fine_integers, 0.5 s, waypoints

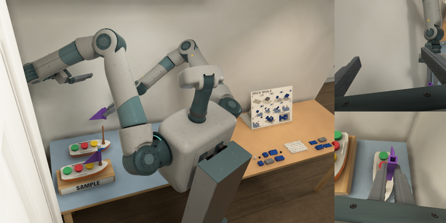R 666 40 286, 34 67 -66, 90 -44 0, 14. L 668 160 640, 31 -91 -27, -90 -18 -41, 128. Camera -400 642 1317, 54 -56 -63, -65 -75 11
66645,3977,28618,-21429,-13296,-9740,1383,66770,16011,63962,14555,-16344,15180,12800

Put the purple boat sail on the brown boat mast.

67047,5684,24403,-20321,-14391,-9312,682,66782,15988,63958,14557,-16346,15171,12800
